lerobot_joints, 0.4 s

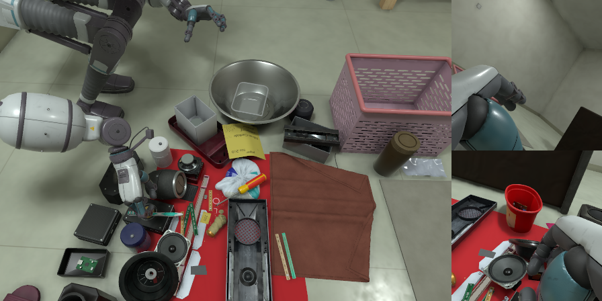R joints -3 50 0 114 -15 -66 143, 385 -587 163, 35 -5 -94, 2 -100 6, 9, tips 24 37 133, 26 79 135, 8 54 93. L joints 19 36 -22 114 -18 28 100, 488 55 348, 13 -98 -17, -91 -5 -40, 119, tips 21 13 152, 30 -130 154, 6 -130 154. Torso joints 50. Camera 631 -953 992, -3 57 -82, 100 6 0
{"right_j1.pos": -3.4, "right_j2.pos": 49.9, "right_j3.pos": -0.4, "right_j4.pos": 114.1, "right_j5.pos": -15.4, "right_j6.pos": -65.7, "right_j7.pos": 142.8, "right_grip.pos": 8, "right_thumb_x.pos": 23.8, "right_thumb_y.pos": 37.3, "right_thumb_z.pos": 133.2, "right_index_x.pos": 26.1, "right_index_y.pos": 79.1, "right_index_z.pos": 134.9, "right_middle_x.pos": 8.4, "right_middle_y.pos": 54.4, "right_middle_z.pos": 93.1, "left_j1.pos": 19.2, "left_j2.pos": 35.9, "left_j3.pos": -22.0, "left_j4.pos": 113.7, "left_j5.pos": -17.8, "left_j6.pos": 28.3, "left_j7.pos": 99.6, "left_grip.pos": 100, "left_thumb_x.pos": 21.4, "left_thumb_y.pos": 13.5, "left_thumb_z.pos": 151.9, "left_index_x.pos": 29.9, "left_index_y.pos": -129.6, "left_index_z.pos": 153.6, "left_middle_x.pos": 5.8, "left_middle_y.pos": -130.1, "left_middle_z.pos": 154.5, "t1.pos": 50.0}

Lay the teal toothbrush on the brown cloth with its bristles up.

{"right_j1.pos": 3.5, "right_j2.pos": 45.2, "right_j3.pos": -7.0, "right_j4.pos": 104.9, "right_j5.pos": -21.3, "right_j6.pos": -61.3, "right_j7.pos": 144.0, "right_grip.pos": 8, "right_thumb_x.pos": 23.7, "right_thumb_y.pos": 37.4, "right_thumb_z.pos": 133.2, "right_index_x.pos": 25.9, "right_index_y.pos": 79.1, "right_index_z.pos": 134.8, "right_middle_x.pos": 8.4, "right_middle_y.pos": 54.3, "right_middle_z.pos": 93.3, "left_j1.pos": 19.2, "left_j2.pos": 35.9, "left_j3.pos": -22.0, "left_j4.pos": 113.7, "left_j5.pos": -17.7, "left_j6.pos": 28.4, "left_j7.pos": 99.6, "left_grip.pos": 100, "left_thumb_x.pos": 21.3, "left_thumb_y.pos": 13.5, "left_thumb_z.pos": 151.9, "left_index_x.pos": 29.9, "left_index_y.pos": -129.5, "left_index_z.pos": 153.6, "left_middle_x.pos": 5.8, "left_middle_y.pos": -130.1, "left_middle_z.pos": 154.5, "t1.pos": 50.0}
